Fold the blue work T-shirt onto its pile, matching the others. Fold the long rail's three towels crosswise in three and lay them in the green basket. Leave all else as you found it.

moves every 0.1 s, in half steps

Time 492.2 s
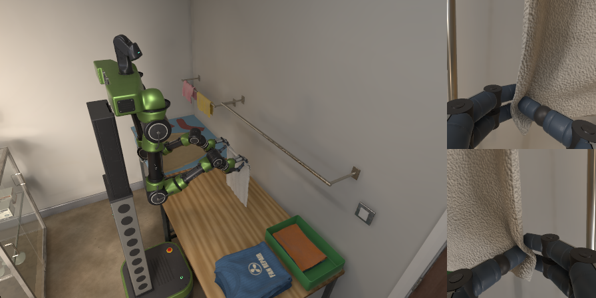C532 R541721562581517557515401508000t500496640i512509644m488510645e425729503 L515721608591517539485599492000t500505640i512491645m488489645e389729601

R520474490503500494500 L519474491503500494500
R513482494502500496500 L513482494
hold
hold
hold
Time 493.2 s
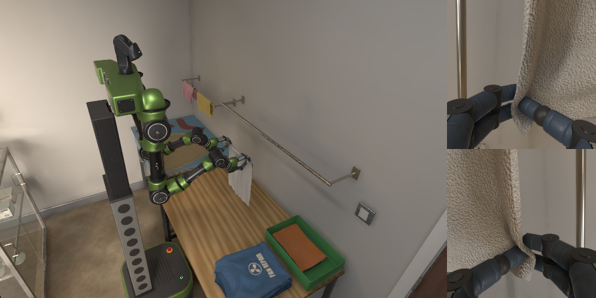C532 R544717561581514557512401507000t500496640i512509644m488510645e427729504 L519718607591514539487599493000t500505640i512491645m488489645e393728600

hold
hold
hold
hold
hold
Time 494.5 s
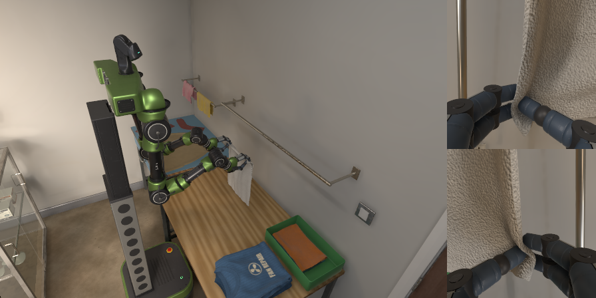C532 R544717561581514557512401507000t500496640i512509644m488510645e427729504 L518717607591514539487599493000t500505640i512491645m488489645e392728600

B500499500
B501494500
L497498500 B503486500
B505478500
B507472499
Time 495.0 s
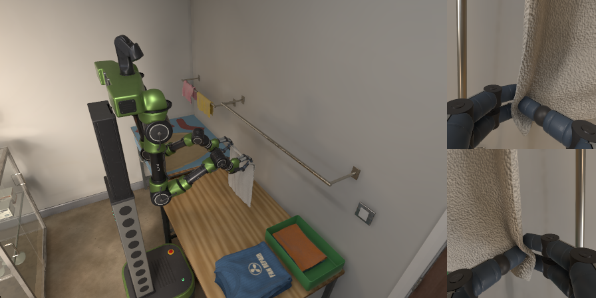C532 R548717556581514557512401507000t500496640i512509644m488510645e431729500 L522717603591514539488599493000t500505640i512491645m488489645e396728596

B508465499
B509459499
B510453499
B512449499
B513444499
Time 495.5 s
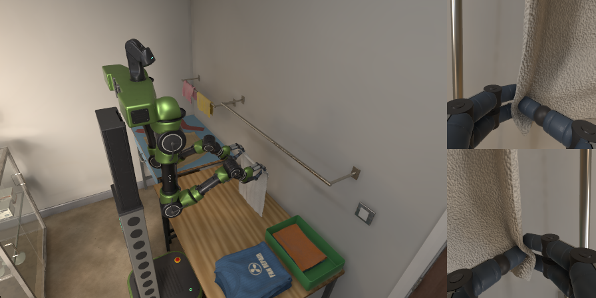C532 R565717536581514557512401507000t500496640i512509644m488510645e447729482 L540717583591514538488599493000t500505640i512491645m488489645e412728578

B513441499
B514439499
B514437499
B514436499
B514436499
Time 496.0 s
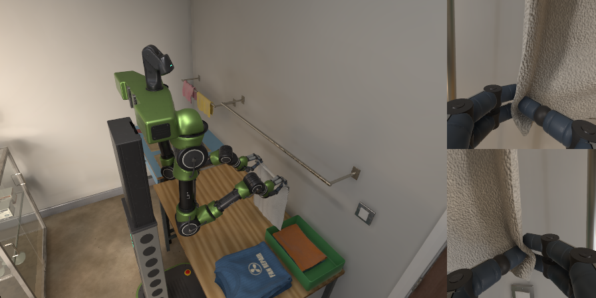C532 R589717509582514556512401507000t500496640i512509644m488510645e469729456 L564717556591514538487599494000t500505640i512491645m488489645e435728552

B514438498
B514440498
B513443499
B512446499
B511451499
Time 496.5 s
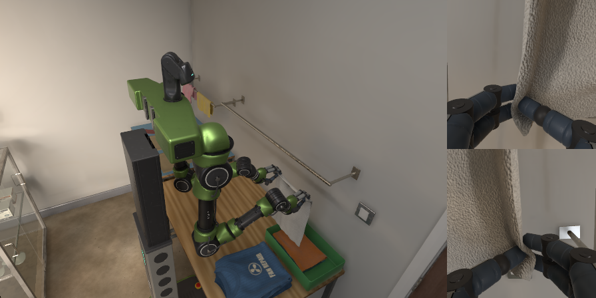C532 R611718483582514556512401506000t500496640i512509644m488510645e491729431 L586717530592514538487599494000t500505640i512491645m488489645e458728527

B510456499
B509462499
B507468499
B506475500
B504482500
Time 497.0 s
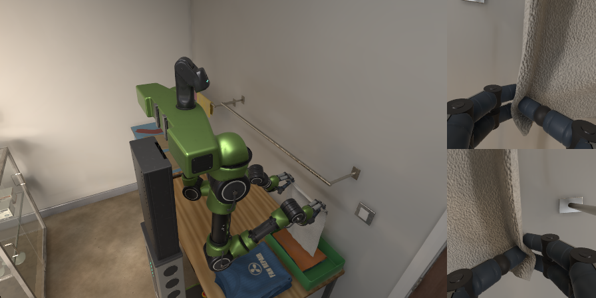C532 R623718469582514556512401506000t500496640i512509644m488510645e504729415 L598717516592514538487599494000t500505640i512491645m488489645e471728512

B502489500
hold
hold
hold
hold
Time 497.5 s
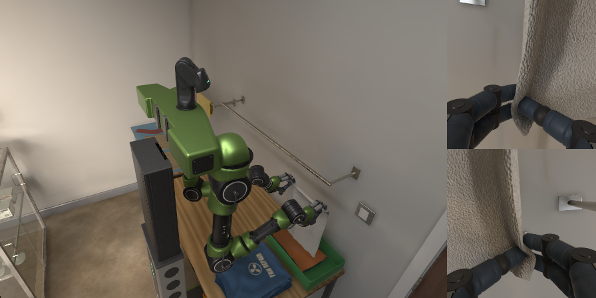C532 R623717468582514556512401507000t500496640i512509644m488510645e506729413 L598717515592514537487599494000t500505640i512491645m488489645e473728510

hold
hold
hold
hold
hold
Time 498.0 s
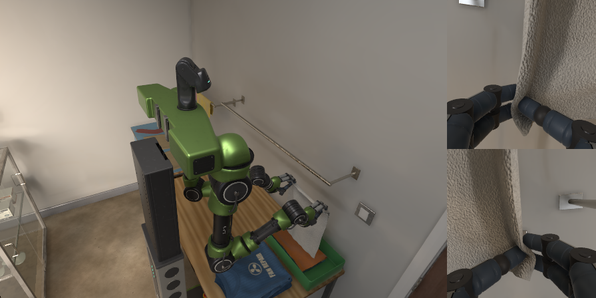C532 R624717468582514556512401506000t500496640i512509644m488510645e506729413 L599717515592514537487599494000t500505640i512491645m488489645e473728510

hold
hold
hold
hold
hold
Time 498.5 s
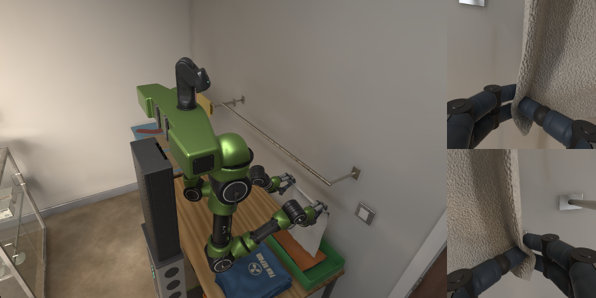C532 R624717468582514556512401507000t500496640i512509644m488510645e506729413 L599717515592514537487599494000t500505640i512491645m488489645e473728510

hold
hold
R497496500e507512502 L497496500e507510499
Re511520503 Le510518499
R497496500e517530506 Le514526498
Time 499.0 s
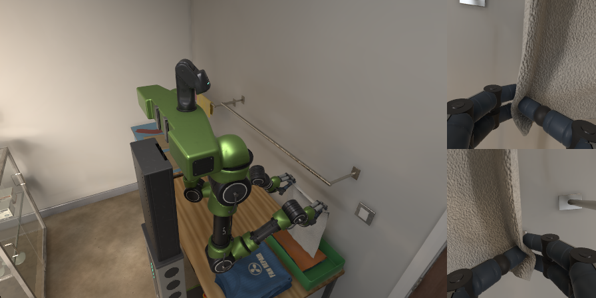C532 R624717468582513556512401506000t500496640i512509644m488510645e507731413 L599717515592514537487599494000t500505640i512491645m488489645e474730510

Re520534507 Le517530498
Re522538507 Le520534495
Re527544508 Le523538495
Re531548510 Le526542496
Re535550512 Le530544494
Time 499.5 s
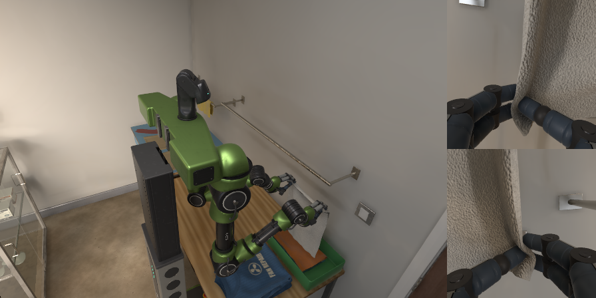C532 R624717468582514556512401507000t500496640i512509644m488510645e511739415 L599717515592514537487599494000t500505640i512491645m488489645e478737509

Re536552513 Le533546494
Re540552515 Le533546494
Re543552515 Le536546495
Re545552516 Le537544493
Re546550515 Le537544493
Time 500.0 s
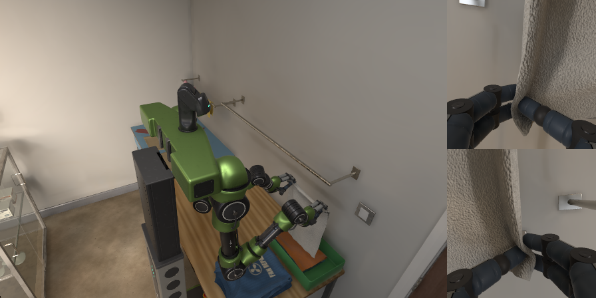C532 R624717468582514556512401507000t500496640i512509644m488510645e519750418 L599717515592514537487599494000t500505640i512491645m488489645e484747508

Re547548516 Le537542493
Re547544516 Le537540493
R497498500e545540516 Le536536495
Re539534513 L496498501e533530494
Re535528512 Le526526496
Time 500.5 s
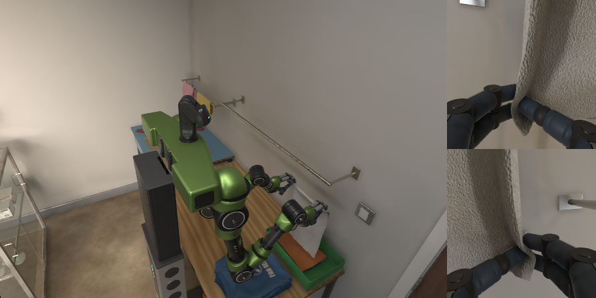C532 R624717468582514556512401506000t500496640i512509644m488510645e529759421 L599717515592514537487599494000t500505640i512491645m488489645e492755506

Re528524510 L496500501e521520497
R496500501 Le517516498
hold
hold
R497500500
hold
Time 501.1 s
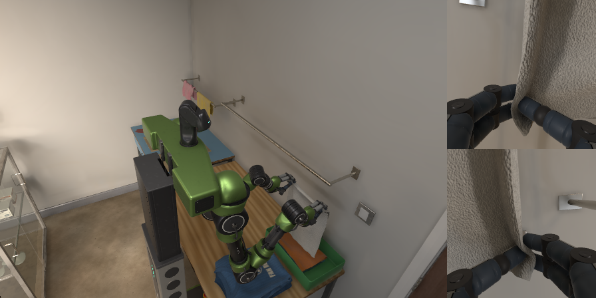C532 R624717468582514556512401506000t500496640i512509644m488510645e533762422 L599717515592514537487599494000t500505640i512491645m488489645e495758506

hold
L497500500
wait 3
R503500506 L501502504
R509502510 L507504510
R515506516499498501500 L515506516499498501500
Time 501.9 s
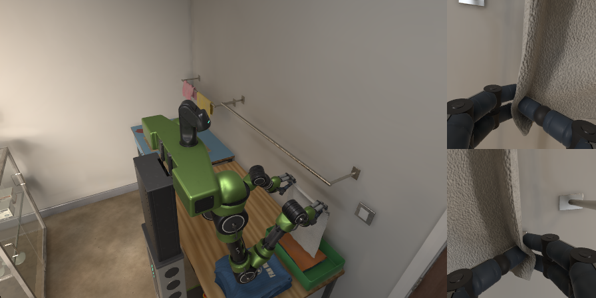C532 R625718469582513556512401506000t500496640i512509644m488510645e533762422 L599718515592514537487599494000t500505640i512491645m488489645e495758506

R520508519 L519508518
R523508522497498503500 L524510521
R527510524498498504500 L526510522500498503500
R531512526 L529512525498498504500
R536514527500498503500 L531514528
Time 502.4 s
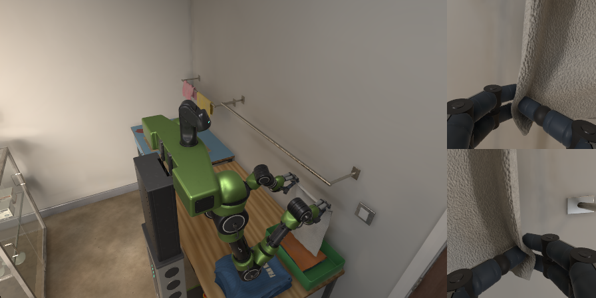C532 R631720473581516557514401508000t500496640i512509644m488510645e538761425 L605720520591516539486599493000t500505640i512491645m488489645e498757507

R538518530498496504500 L537518531497498503500
R542520532 L541520530497498503500
R544520533497498506500 L544520533498498504500
R547520533 L545522532497498506500
R547518531498500504500 L545520532
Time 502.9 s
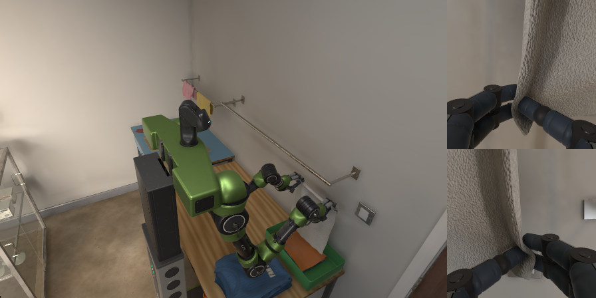C532 R640724480579519558517402509000t500496640i512509644m488510645e544759428 L614725526590520540483598491000t500505640i512491645m488489645e503754510

R548520529497500503500 L547520531498500504500
R547522528496500504500 L547522528498500504500
R541528525497500506500 L541526525497500506500
R529538517495500507500 L529538517494500508500
R514548509494500511500 L515548511494500511500
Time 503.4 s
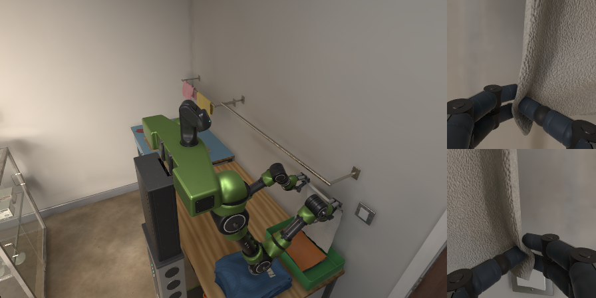C532 R650731485578524557521403512000t500496640i512509644m488510645e549756430 L624730532589524540479597488000t500505640i512491645m488489645e509751512

R501554501492500512500 L503556503492500512500
R493556498492500515500 L493558498491500514500
R483556494492500515500 L482556492491502514500
R476552489492500512500 L475552487492502512500
R468548483492500512500 L467548484494500514500
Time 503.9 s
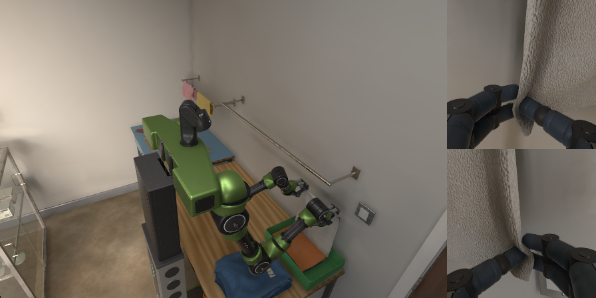C532 R649743485575534556530406517000t500496640i512509644m488510645e547757430 L623743531586535538470594483000t500505640i512491645m488489645e507752513

R463546480492500512500 L463544480492500512500
R459542478494500511500 L459542478494500511500
R457540477494500511500 L457540477494500511500
R456538478494500511500 L456540478494500511500
R456538478494500511500 L456538478494500511500
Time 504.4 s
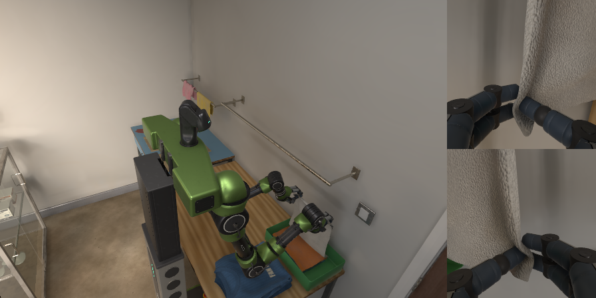C532 R642751481573542554538410521000t500496640i512509644m488510645e541760427 L616751527583543536463590479000t500505640i512491645m488489645e501756512

R457538477492500510500 L456540478494500511500
R457540477492500510500 L459540478494500511500
R459540478494500511500 L459540478494500511500
R460542480494500511500 L461542478494500511500
R461542478494500511500 L461542478494500511500
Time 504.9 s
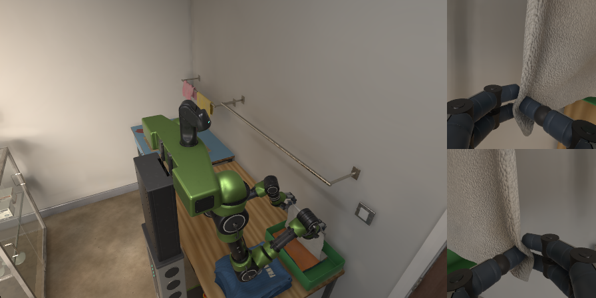C532 R632761476569551552545414525000t500496640i512509644m488510645e533762424 L607761522579551534455586475000t500505640i512491645m488490645e495758511

R461544478494498511500 L460544480494500511500
R461544478494498511500 L460544480494500511500
R460542480494500511500 L460544480494500511500
R461540481494500511500 L463540480494500511500
R464538481494500508500 L464538481495500510500
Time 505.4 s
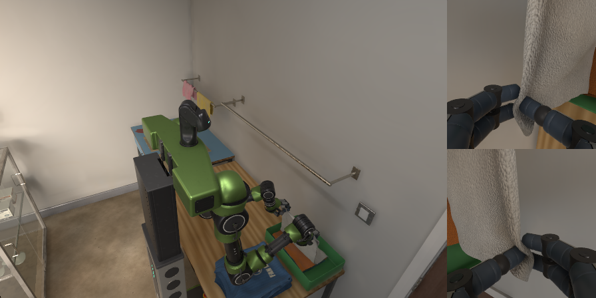C532 R625771471564559550552419529000t500496640i512509644m488510645e527764421 L599771517574559531448580471000t500505640i512491645m488490645e488761510

R467536481494500508500 L468534483494500508500
R470532484495500507500 L470532484495500507500
R471528486497500508500 L471528486495500507500
R475524487495500507500 L475524487495500507500
R479520489497500506500 L478520490497500506500
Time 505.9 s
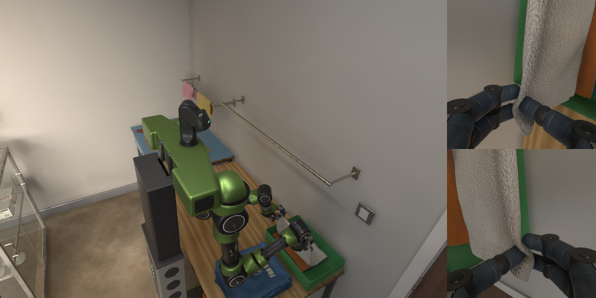C532 R618778468560564548556424531000t500496640i512509644m488510645e521764419 L593778514571564529444577469000t500505640i512491645m488490645e484762510

R482516492497500506500 L482518492497500506500
R487510495
L492504497
L496500498
hold
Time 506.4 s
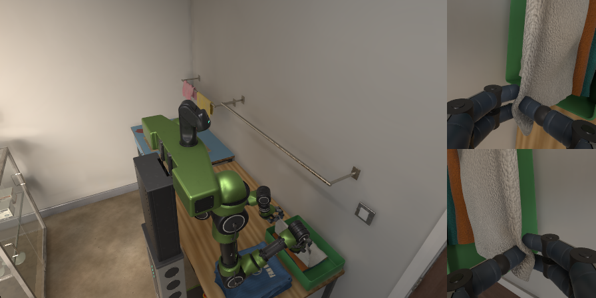C532 R616780467559566547558425532000t500496640i512509644m488510645e520765418 L591780513569566529442575468000t500505640i512491645m488490645e482762510

hold
R497498500
hold
hold
hold
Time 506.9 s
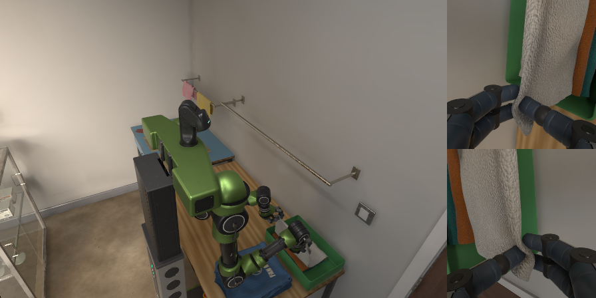C532 R616780467559566547558425532000t500496640i512509644m488510645e520765418 L591780513569566529442575468000t500505640i512491645m488490645e482762510

hold
hold
R497506500 L497506500501500501500
R497514500 L499514499501498501500
R500522500499500501500 L500522500503498503500
R501528501 L501528501501496504500
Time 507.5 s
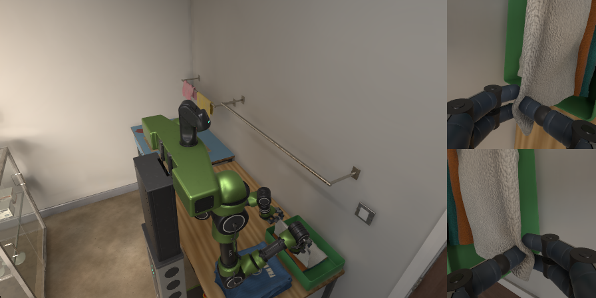C532 R616782467559566547558426532000t500496640i512509644m488510645e519765418 L591782513568567530442574468000t500505640i512491645m488490645e482762510

R503534503497500503500 L503536503500498506500
R504540504497500506500 L507540505498498507500
R514538509495500507500 L514540509497500506500
R522534512495500507500 L521534514495500507500t500479487
R530528518495500507500 L530528518495500507500
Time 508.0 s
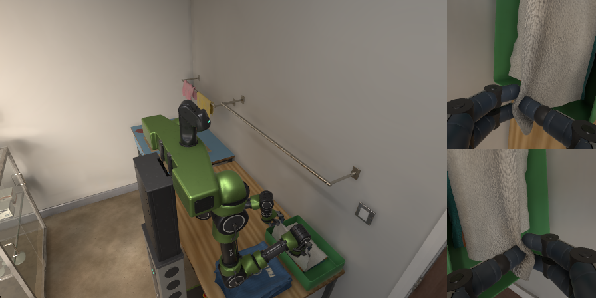C532 R619790468556569545561429534000t500496640i512509644m488510645e521764419 L593791514565570530439571466000t500505640i512491645m488490645e485762510

R536524522495500507500 L534524523495500507500
R539520522495500507500 L537520523495500507500m500522489
R539518522495500507500 L537520523497500508500
R537518523495500507500 L537518523497500508500
R537520523495500507500 L537520523495500507500
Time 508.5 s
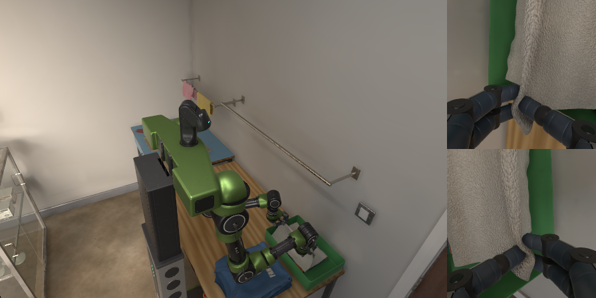C532 R627796472552574543565433536000t500496640i512509644m488510645e531763423 L601796519561574528435567464000t500505640i512491645m488490645e494759512

R537522523495500507500 L537522523495500507500
R536524522495500507500 L537524523495500507500
R534526523495500507500 L536526522495500507500
R533528521497500508500 L533528521495500507500
R533528521497500508500 L532528520497500506500
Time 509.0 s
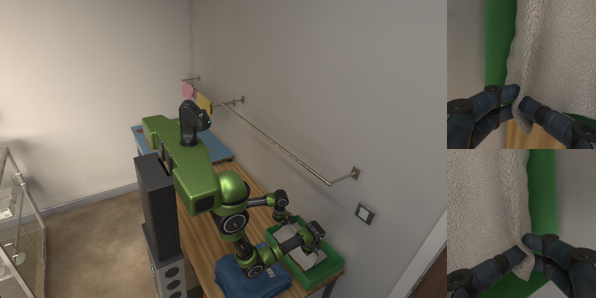C532 R635802477548578540568438538000t500496640i512509644m488510645e542759428 L610802523557578525431562462000t500505640i512491645m488490645e504754514

R533528519497500506500 L532530520497502506500
R532530520497500506500 L532530520497502506500
R530532518497500506500 L530532521495500507500
R530530518497500506500 L529530520497500506500
R529530517497500506500 L526530517497500506500
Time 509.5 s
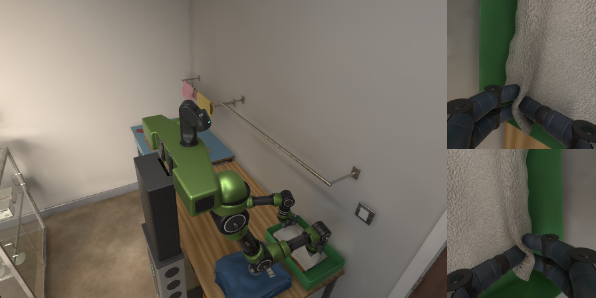C532 R642809481544581539571442540000t500496640i512509644m488510644e551755432 L617809528553582523428558461000t500505640i512491645m488490645e513748516

R525528515 L523528514
R519526512497500503500 L521526514498500504500
R515520511497500503500 L515522511497500503500
R510516508 L511516509497500503500
R507508505 L505508506
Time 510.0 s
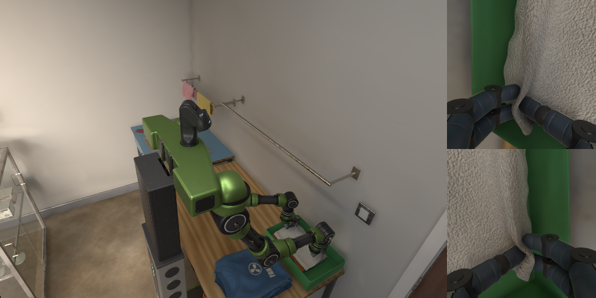C532 R647814484542583537573445541000t500496640i512509644m488510644e557751435 L622814530551583522427555460000t500505640i512491645m488490645e521743518

hold
hold
L497498500
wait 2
R501494501501500499500t500519490i500481491m500481491 L501494501501500499500t500483491i500518492m500518492
R504488504502500496500t500507497i500491496m500491496 L503490503503500494500t500486493i500515493m500515493
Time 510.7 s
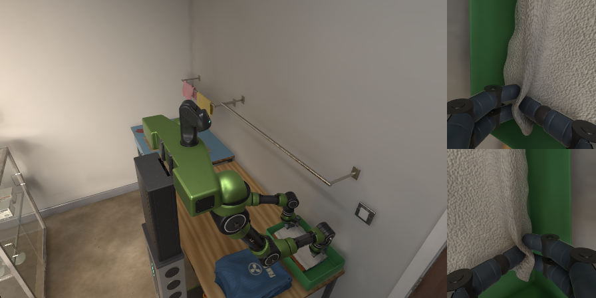C532 R648815484542583537573445541000t500496640i512509644m488510645e558751435 L622815530551584522427555460000t500506640i512491645m488490645e522742518

R507484505503500494500t500493504i500503501m500502501 L506486503505500493500t500491497i500510496m500511496
R507484505503500494500t500485505i500508502m500508502 L504486504505500493500t500504502i500499499m500500499
R506486503503500494500t500482506i500510502m500509502 L505486506505500493500t500513505i500492502m500492502
R504488504503502494500t500485504m500508501 L504488504503498494500t500514505i500492501m500492501
R504490504505502493500t500492501i500506500m500506500 L504490504503498494500t500517504i500488501m500488501
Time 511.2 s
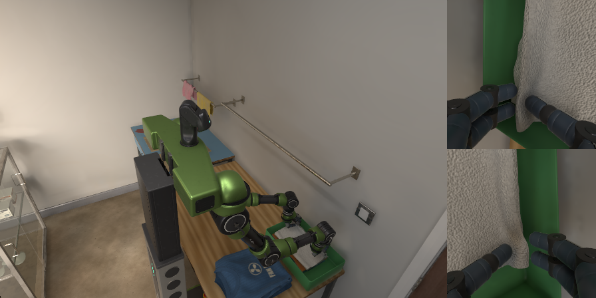C532 R650812485545580539571441539021t500479646i512518647m488518647e558751435 L624812531554580524429559461013t500515644i512485646m488485646e521743517

R505492506505500493500t500498500 L504492504505500493500t500507502i500494501m500494501
R504494504505500490500t500500499 L504494504505500490500t500504500i500496500m500496500
R504496504506500489500i500502500m500502500 L504496504506500489500i500498500m500498500
R503496503506500489500 L504496504506500489500m500499500
R503496503506500489500 L503496503508500488500
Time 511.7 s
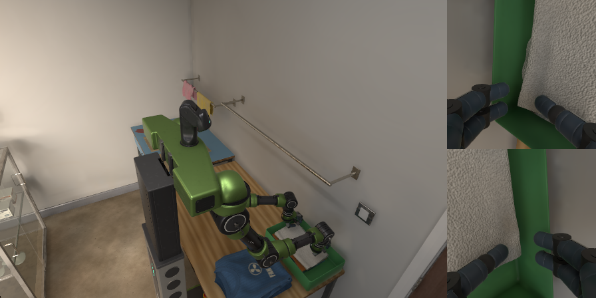C532 R651811486550576541567436537027t500477646i512521646m488522646e556752434 L625811532559576527433564463027t500523646i512479647m488478647e519744517

R504496502506500489500 L503498503506500489500
R503500503506500489500m500499500 L503500503506500489500i500501500
R503502503505500490500 L504500504505500490500
R504504504503500492500t500501500 L504504504503500492500t500499500m500501500
R504506504505500493500i500499500 L504506504505500493500
